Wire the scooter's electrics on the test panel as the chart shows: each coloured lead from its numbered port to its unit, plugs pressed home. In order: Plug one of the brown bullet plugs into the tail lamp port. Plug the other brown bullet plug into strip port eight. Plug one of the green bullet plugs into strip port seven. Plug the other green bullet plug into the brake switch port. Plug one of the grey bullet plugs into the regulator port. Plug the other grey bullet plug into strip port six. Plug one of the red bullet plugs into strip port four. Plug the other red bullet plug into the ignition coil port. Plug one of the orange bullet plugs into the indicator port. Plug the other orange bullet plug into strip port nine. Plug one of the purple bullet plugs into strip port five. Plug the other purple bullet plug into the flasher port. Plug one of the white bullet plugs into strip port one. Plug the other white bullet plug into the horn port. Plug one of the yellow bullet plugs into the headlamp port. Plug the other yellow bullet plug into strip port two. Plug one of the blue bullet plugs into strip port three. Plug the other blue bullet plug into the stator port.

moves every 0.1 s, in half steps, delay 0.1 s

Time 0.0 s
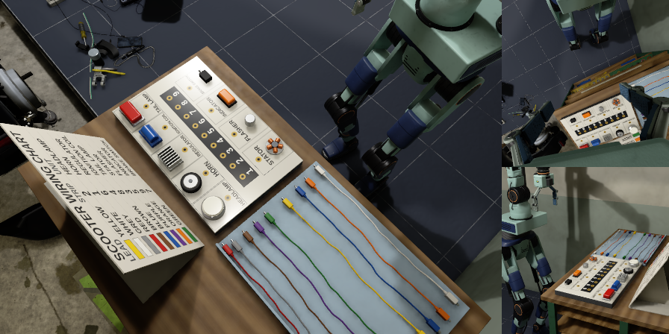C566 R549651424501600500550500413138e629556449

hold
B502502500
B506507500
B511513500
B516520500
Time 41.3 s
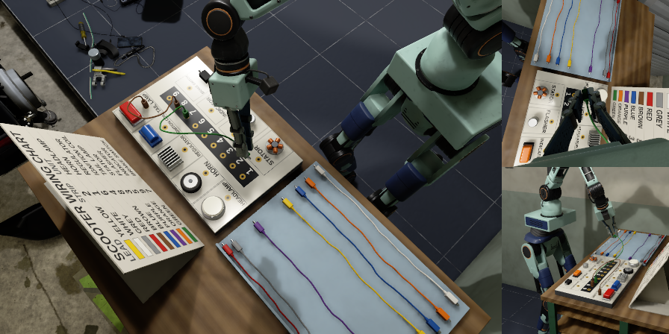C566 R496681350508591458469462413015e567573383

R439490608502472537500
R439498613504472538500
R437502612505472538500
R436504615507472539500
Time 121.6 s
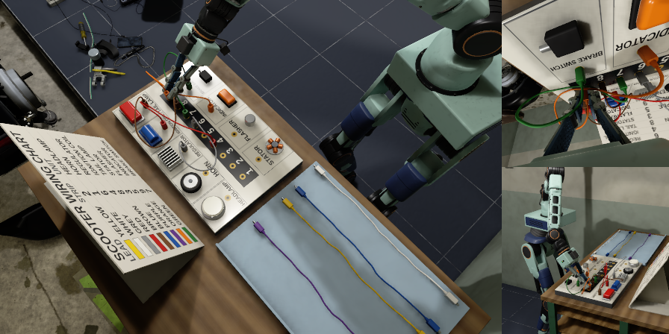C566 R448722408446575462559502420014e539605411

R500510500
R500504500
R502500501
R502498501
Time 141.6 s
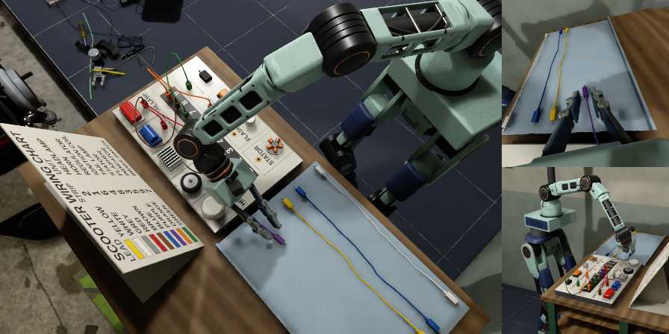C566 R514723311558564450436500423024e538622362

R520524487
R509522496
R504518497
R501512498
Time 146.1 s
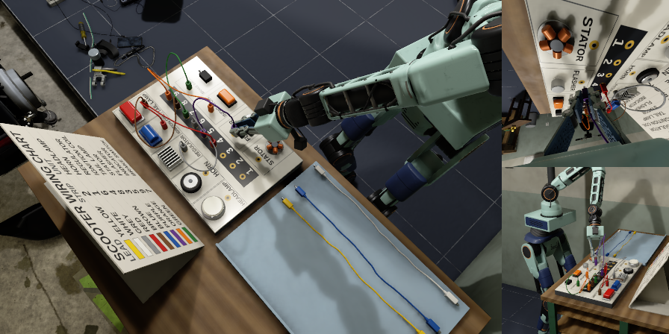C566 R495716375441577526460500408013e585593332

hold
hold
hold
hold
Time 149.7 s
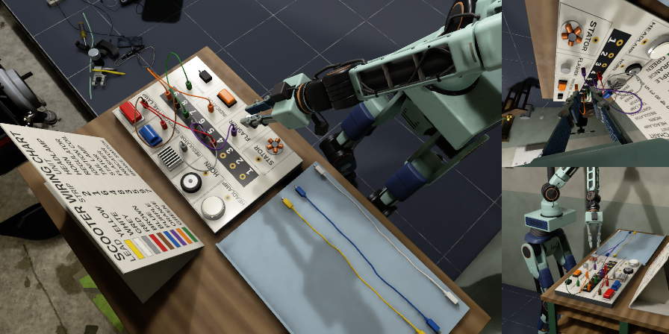C566 R503693373441576527473512404024e606577340

R500432500542462483500
R504442497542460483500
R513460491543460481500
R526488484543460481500
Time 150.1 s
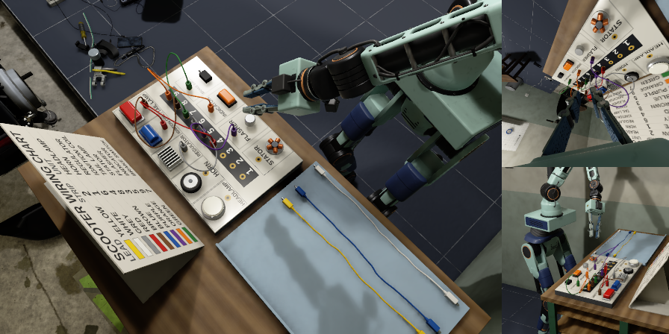C566 R504679373442575532505542410024e614571346

R538514477541462480500
R548530475541462480500
R552536472540460478500
R555538471541460476500
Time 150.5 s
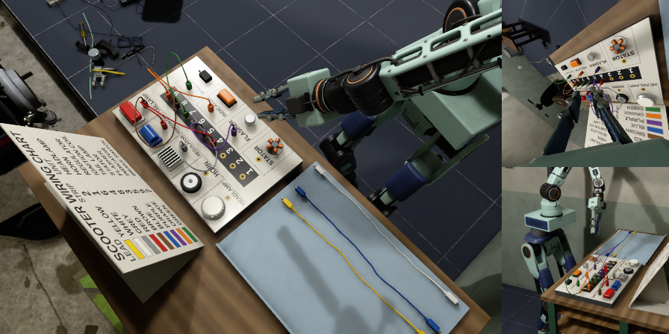C566 R513683368443573538537564433024e620574342

R554538469541460476500
R553538470538462477500
R554538473538464474500
R554538473538464472500
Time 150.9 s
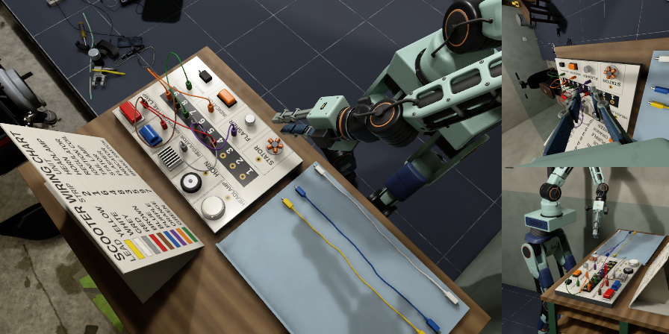C566 R525691361444571543565570469024e624577338

R553540470538462472500
R552538472537464471500
R555538471537464471500
R552538472537466471500
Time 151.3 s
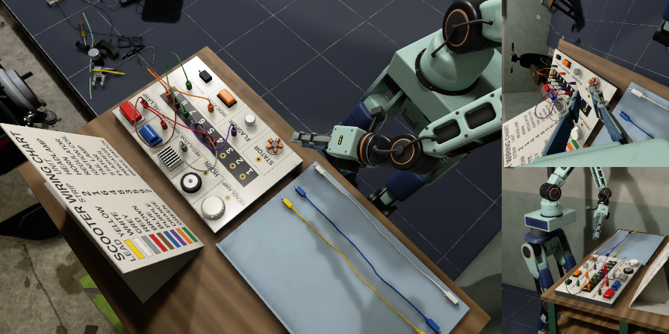C566 R537699355446569548581557510024e625581335

R549538473537466471500
R545542478535466470500
R539550479536466469500
R534554481533468470500
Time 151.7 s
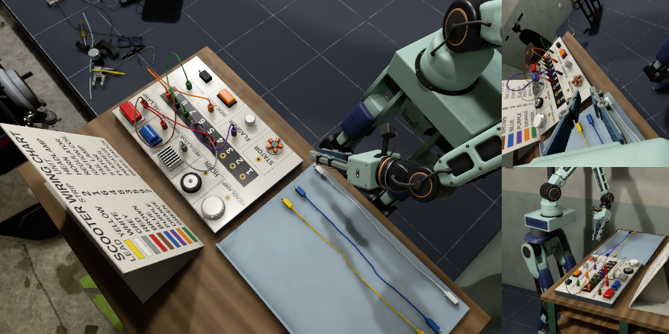C566 R547708350446566553583531545024e623586329

R532558480530470470500
R525550486525478477500
R519538489517486484500
R512522495506492492500
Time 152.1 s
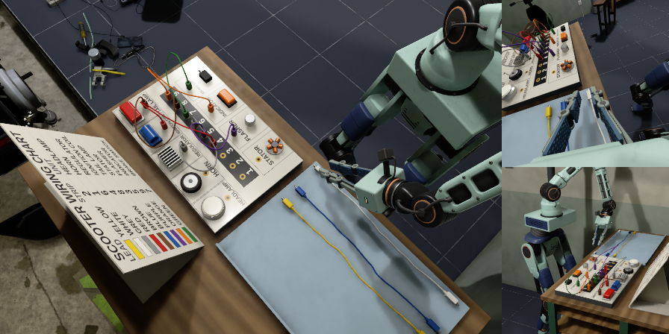C566 R553720346448564557576503565024e620595322

hold
hold
hold
R493504505
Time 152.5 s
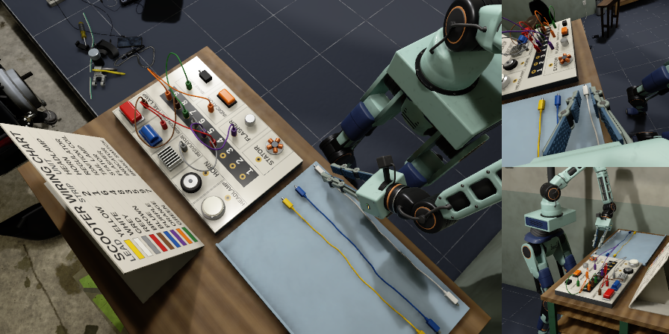C566 R555722346448564557574500567024e621595322

R487510512500502500500
R483518516
R480522517501502498500
R485522513
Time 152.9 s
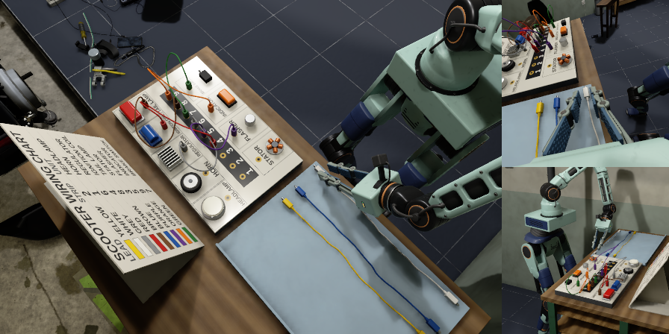C566 R552724348449564557575500567024e619597320

R492520507500500500500
R498516504
R498512504
hold
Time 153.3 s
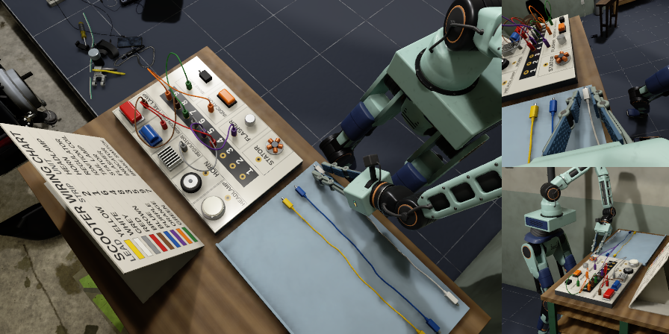C566 R550728350449564558575500566024e617602318

R499508502500500500490
R499508502500500500490
R499508502498500499490
R496506498498500499483
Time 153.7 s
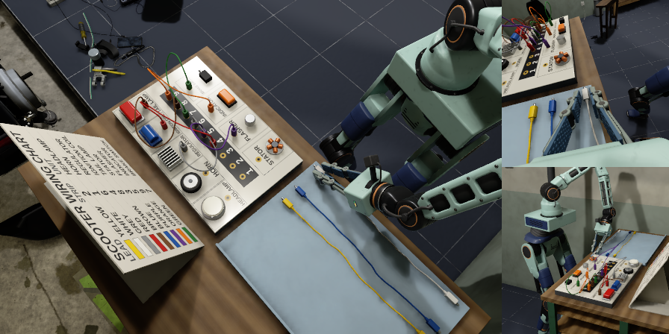C566 R551728351449563559575499566017e617602318

hold
hold
hold
hold
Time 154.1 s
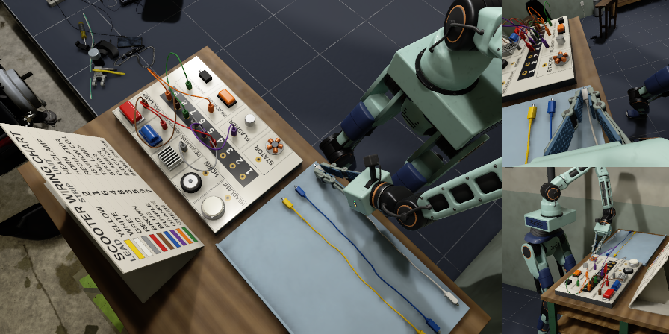C566 R550728351450563559575499566013e617602318

R496492498493500501500
R495478497487502503500
R492456503479508507500
R487440503466512510500
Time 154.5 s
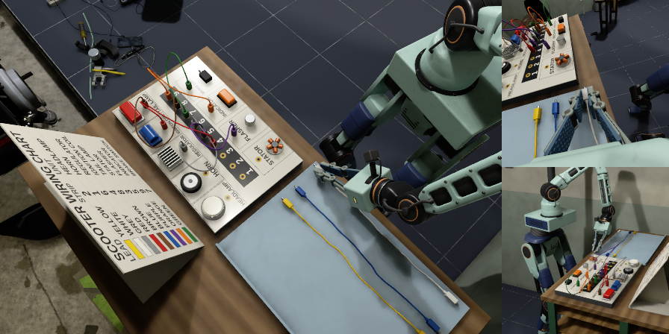C566 R550725350449566555576505565013e618599320

R478440500457516510500
R467442499452522512500
R460446500450524511500
R458450499451522509500
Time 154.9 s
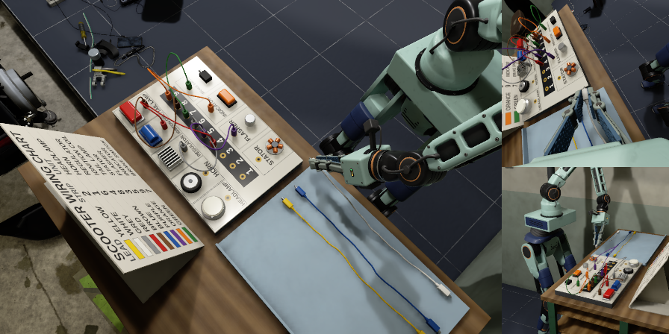C566 R543711350450580534584533544013e619578337

R451456500450524506500
R446466500451524504500
R441474502449526504500
R439480501450526502500
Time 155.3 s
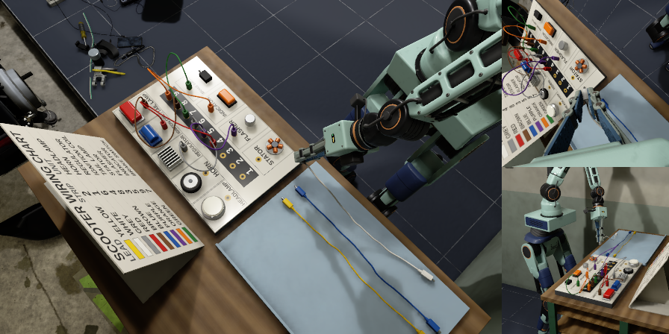C566 R533704350452586514587546516013e615570348

R444486501454522497500
R448488501459520497500
R452488503462520496500
R455492500464518496500e439490568
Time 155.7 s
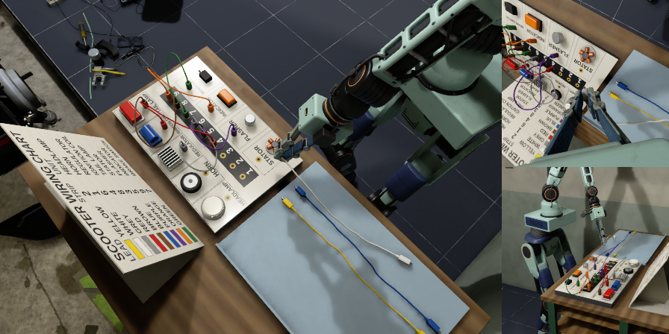C566 R521701350454588493588545485013e602565361

R457494501467516495500e448498555
R459502502465518494500e448504541
R452512503458522490500e431516530
R447524503453522486500
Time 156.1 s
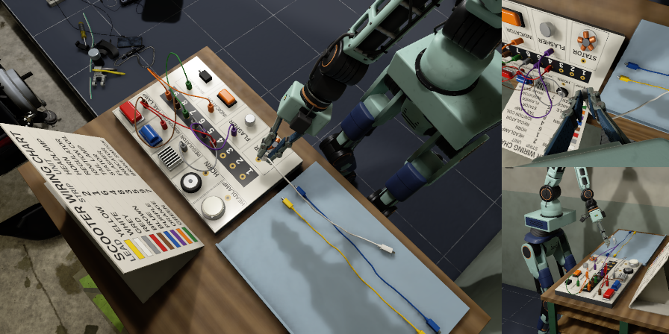C566 R510701350456586473585531458013e585565375

R450532502453522483500
R456540503456522485500
R470550503466516487500
R483552503479510492500
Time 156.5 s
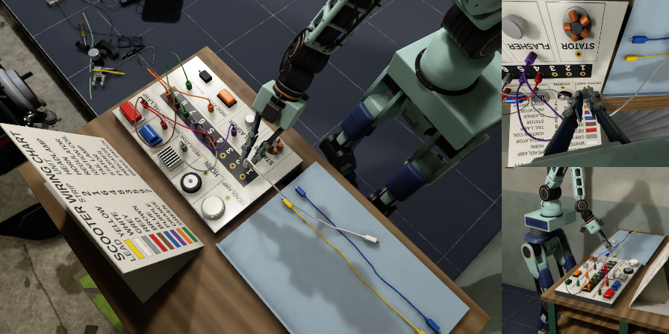C566 R501710350460579453580504440013e566575378

R494540504490506497500
R499528502
hold
hold
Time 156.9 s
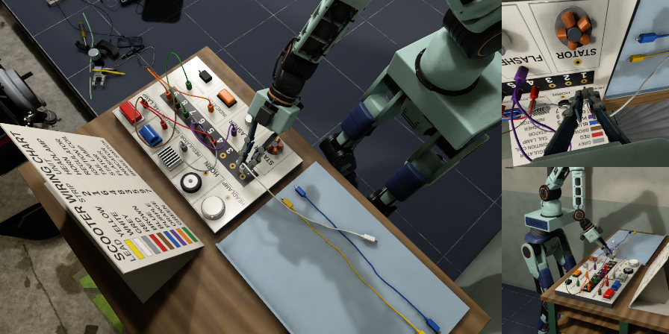C566 R500716350460577450578501438013e560580377

hold
R499510497499498497500
R498520495
R499520497498498499500
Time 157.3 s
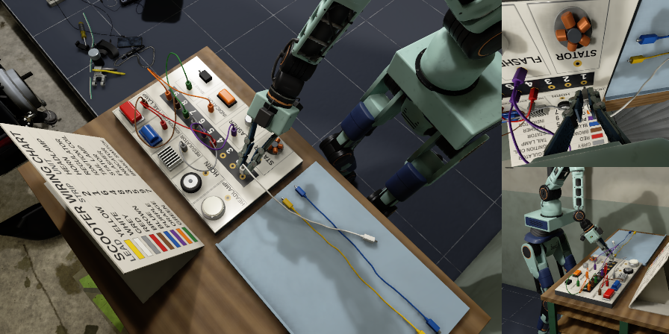C566 R500717350461577450579500438013e560581377

R500516500
R500512500
R500512500
R502514501
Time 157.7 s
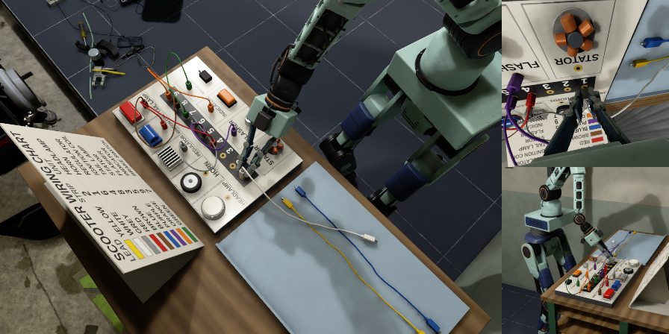C566 R500720349461577449579499439013e556584376

R500516500
R500518500
R500520500
R500518500
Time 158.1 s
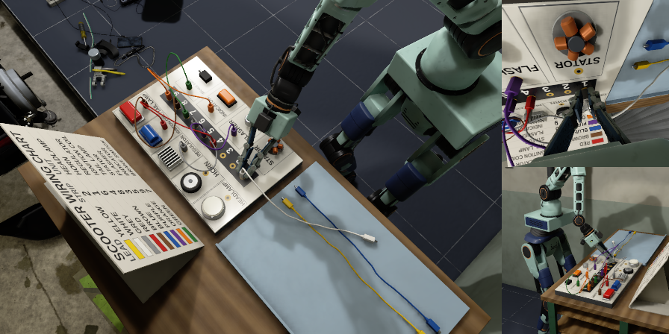C566 R500722349461576449579500439013e554586376

hold
R502508501
R502504501
R502500501
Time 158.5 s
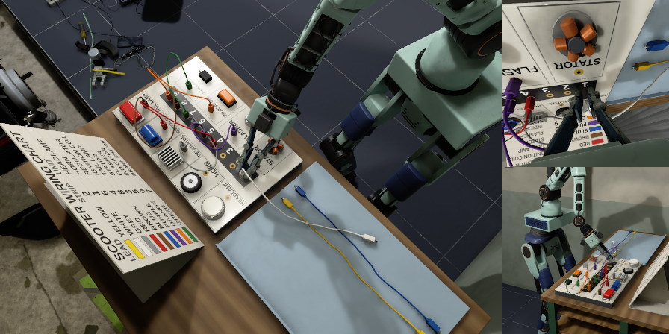C566 R500722349461577449579500439013e555586376

R502496501
hold
hold
R502496501500500500514
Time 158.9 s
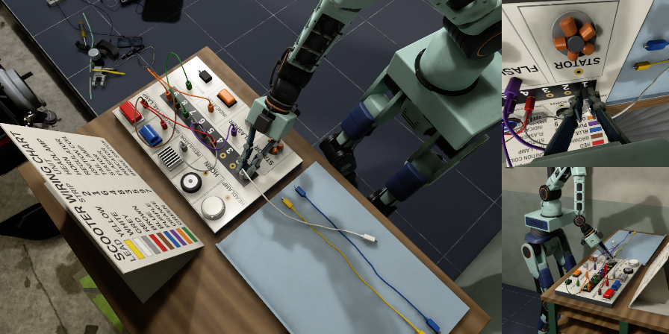C566 R500722349461577450579499439013e555585376

R502496501500500500507
hold
hold
R502494505
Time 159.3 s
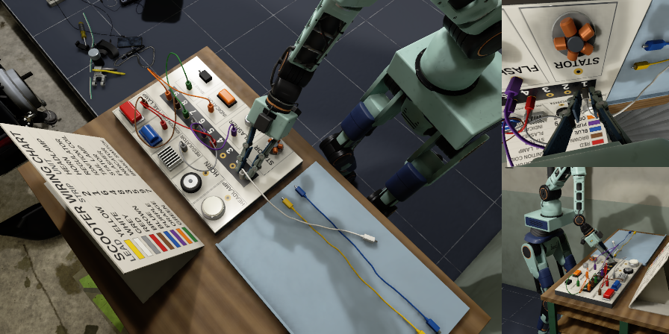C566 R500722350461577450579499439020e555585376

R509480513
R511476514e517478524
R507488508e505484543
R502498501e496492558
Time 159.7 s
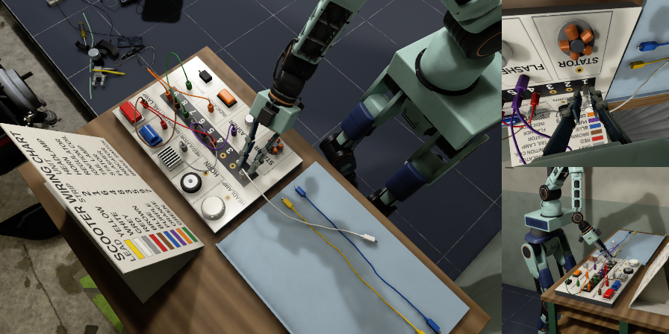C566 R502718352461577450579500438020e558581381

Re494496562
Re494498562
Re494500562
R499500502e495504560
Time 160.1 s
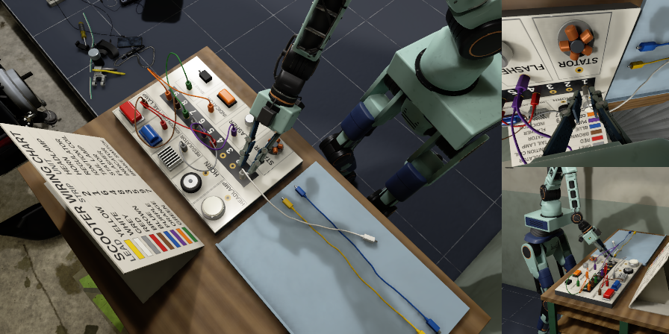C566 R502718352461577450579500438020e557581391

Re495506560
Re496508558
Re495510555
R500502500e496512554
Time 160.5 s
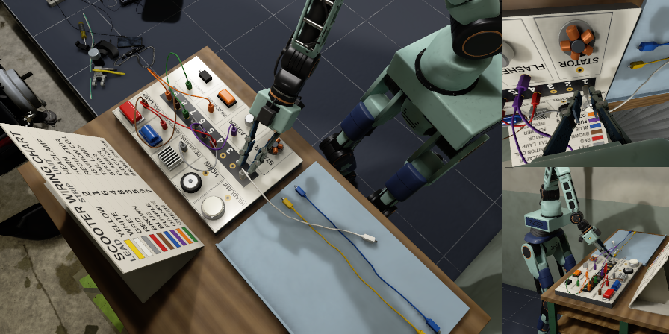C566 R502718352461577450579499439020e555582407

R500500500500500500500e496514552
R500500500e497516550
Re498516544
Re499516542
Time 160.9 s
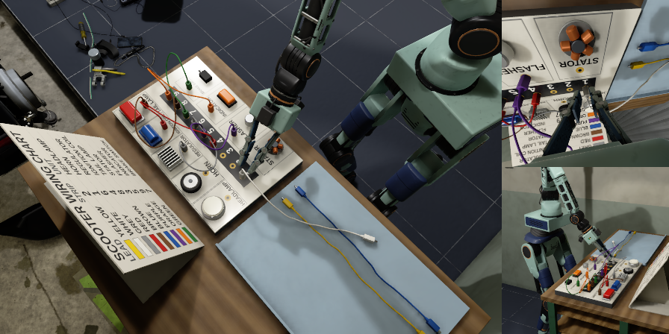C566 R502718352461577450579500439020e555585414

Re499516538
R500500500500500500504e499514533
R513476511
R528436525
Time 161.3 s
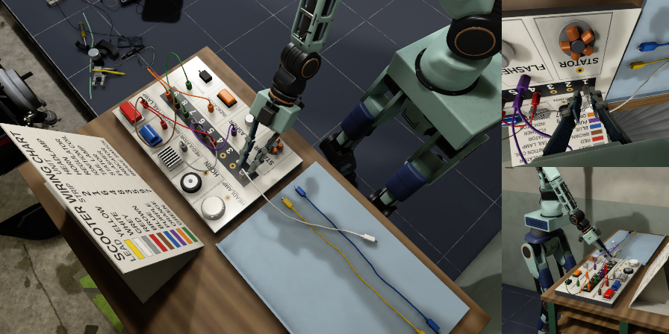C566 R502718352461577450579499439023e555588422

R539406529499502493500
R538396523497506483500
R527394518495512470500
R519394512494518459500
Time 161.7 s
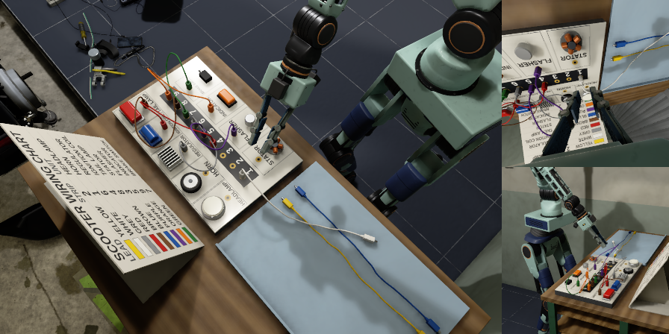C566 R510694358468581451575490434024e578577438

R520406501495522453500
R524428487495524448500
R538468470496524449500
R551504452499524448500
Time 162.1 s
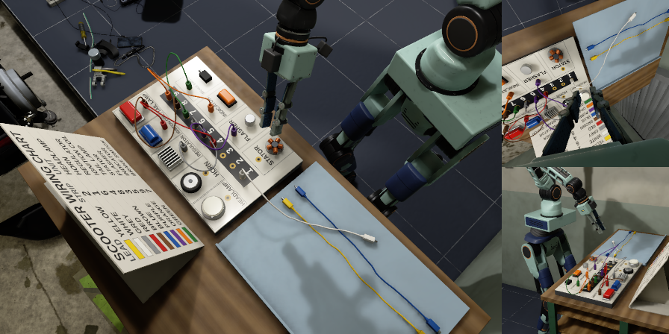C566 R516679356491588453553464423024e582575438

R563530442503524450500
R567542437505526449500
R571546439507526450500e438518454
R570546441511526452500e437526455
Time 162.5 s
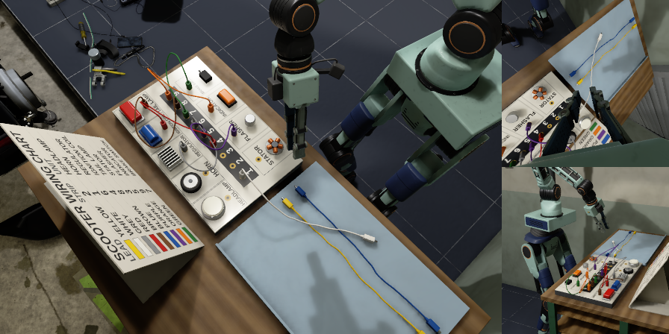C566 R529686344513588455526453415024e573576430

R571548439512526453500e433530451
R569548438512524453500e433536446
R571548439515524452500e433542442
R570548436519524453500e438544431
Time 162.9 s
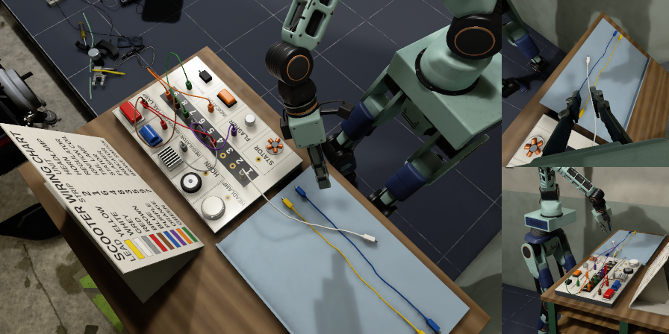C566 R544696331537583459492459409024e559582419

R568552440521522454500e438552427
R564560443521522453500
R556568450522520455500
R546574458521516462500
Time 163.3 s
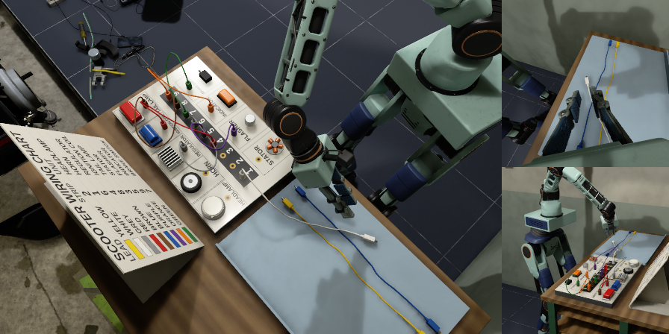C566 R560711317562571465464486408024e541600400

R536564469516512472500
R526546479510508485500
R513522491505504494500
R504508497
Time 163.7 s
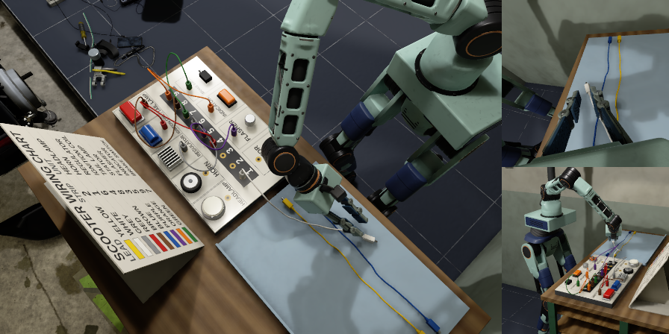C566 R566721312570564467457500410024e535610393

hold
hold
R503500499
R508504493499498502500
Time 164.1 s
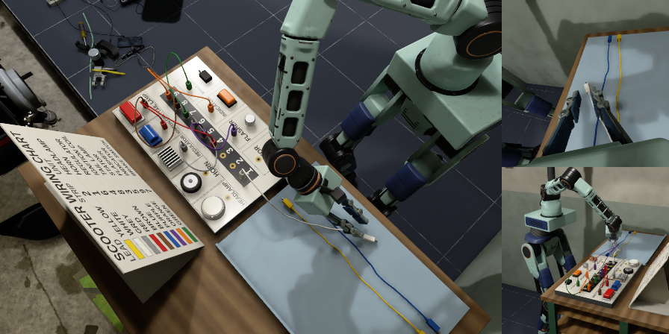C566 R566721312570564467457501410024e535611392

R515510487499494502500
R522516482499492502500
R526520479499490502500
R521522484
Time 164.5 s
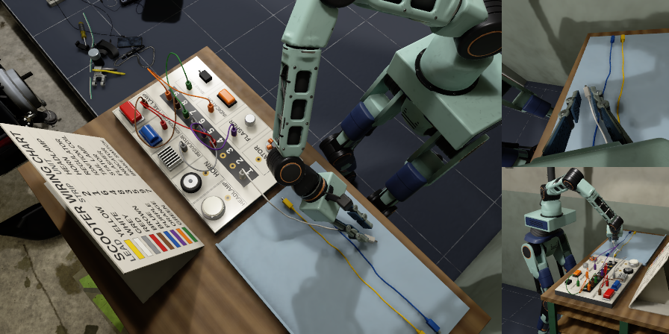C566 R570724309570564470461500408024e535613389

R513524491
R505518498500498500500
R503512499
R501506498
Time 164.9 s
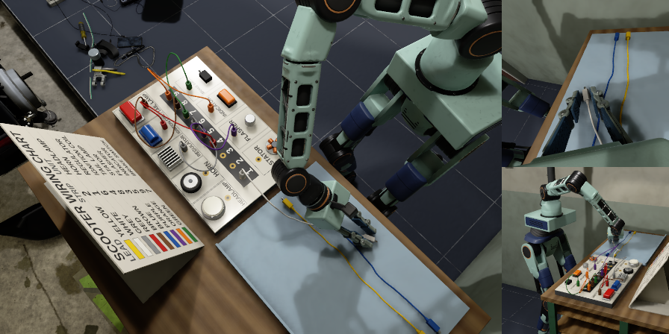C566 R573728308571564472464500407025e534616384

hold
R501506498499502502490
R501506498499502502490
R501506498499500502490
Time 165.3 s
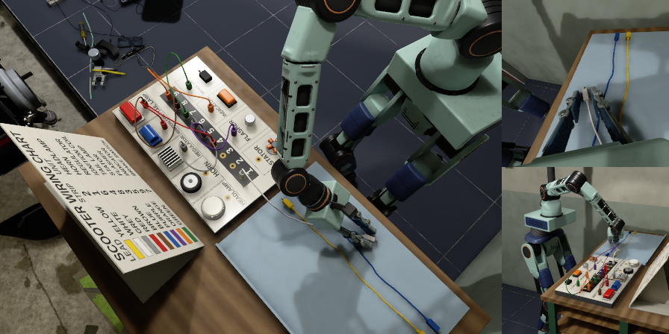C566 R573728308571564472464500407019e534617384

R500506496499500502481
hold
hold
hold
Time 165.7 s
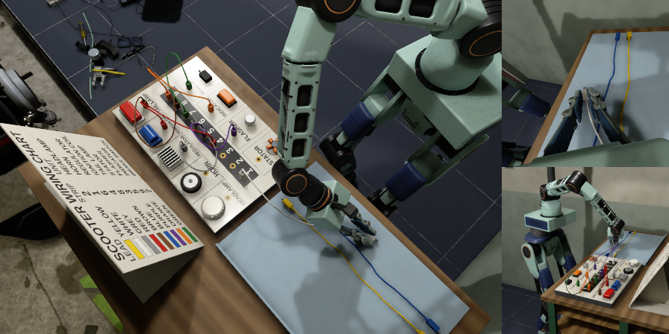C566 R573728308571564472464500407014e534617384

hold
R497486496499500506500
R494464499496500512500e514458516
R482432509493496523500e535416529
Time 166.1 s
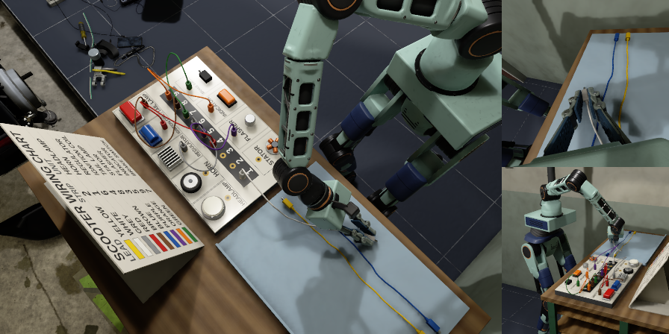C566 R572725308568567472464497407014e535612386

R463408520490492538500e560380537
R446400527490488547500e583366539
R431400530489484553500e597374539
R423402533491482554500e607386536
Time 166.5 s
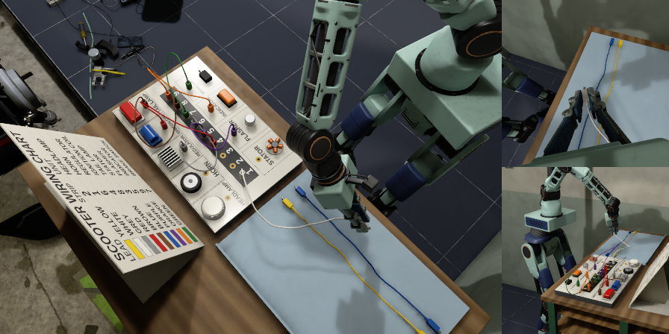C566 R563707312548582470473481406014e547591392

R422408535493484555500e613404529
R420430531496484554500e600430519
R411448531497482555500e585448509
R400466530500482554500e564464501
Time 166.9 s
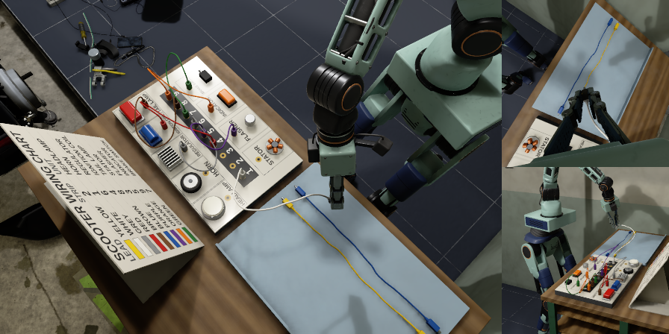C566 R543688320510595469500469405014e575567399

R393478531503482557500e550474494
R391486530505482558500
R393486531506484559500
R414490524505488547500
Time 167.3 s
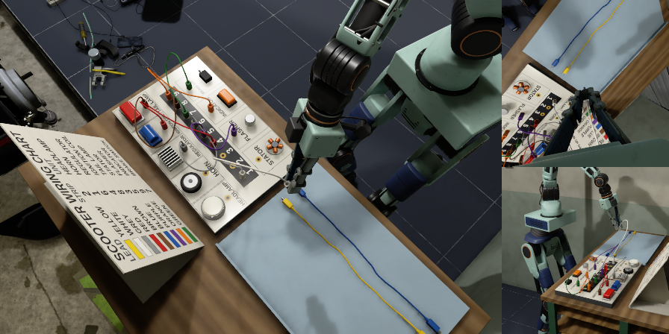C566 R519684327474592470525477406014e584563397

R436494517504490536500
R445500517507492530500
R449500517506494528500
R460504513504496522500
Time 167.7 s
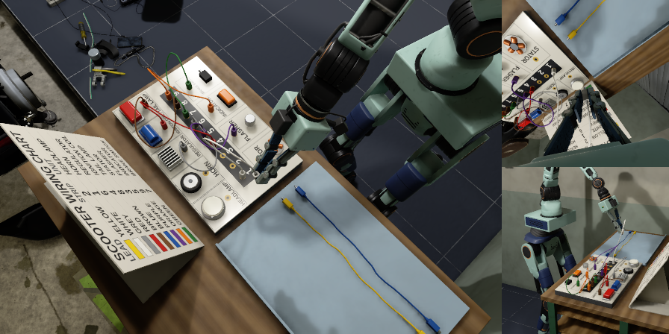C566 R507684330456585471535487407014e586562392

R473508513502498514500
R478512513502498510500
R478512513504498509500
R477512511504498511500
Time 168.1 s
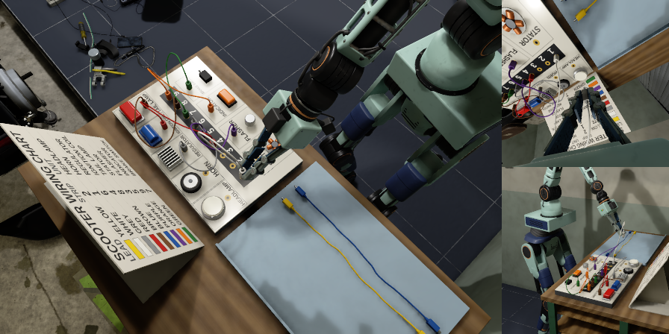C566 R501686333448581471539492408014e588562382

R477510511504498511500
R473508513504498511500
R464516522502498510500
R438536538502498510500
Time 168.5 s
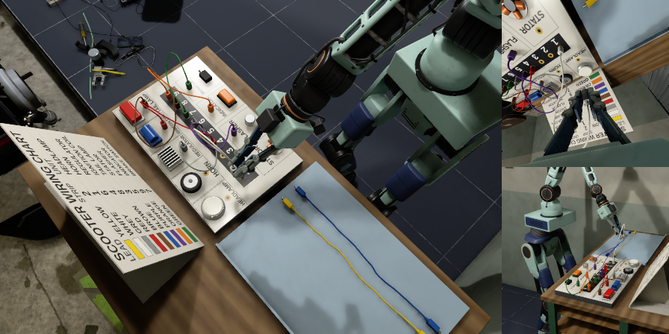C566 R496688336443577472541498409014e590565370

R421558555501500507500
R427570557e418558463
R445572551e426562465
R471576532e438562462
